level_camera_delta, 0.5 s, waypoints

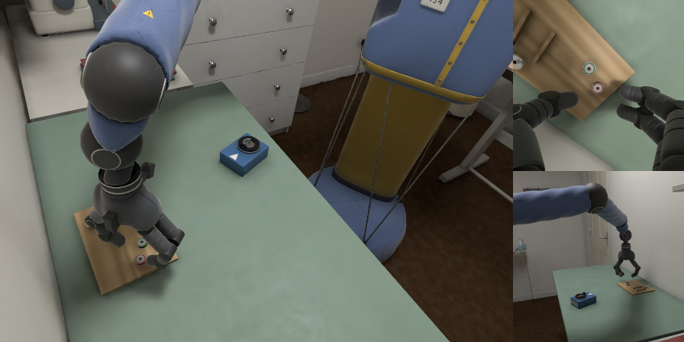R -164 576 327, -2 100 -3, 96 1 -29, 54, tips 0 -39 163, 15 37 165, -15 37 164. Camera 1433, 8 72 69, 99 -10 0

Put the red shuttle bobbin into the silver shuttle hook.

R499507499503500499499t500500500i500500500m500500500
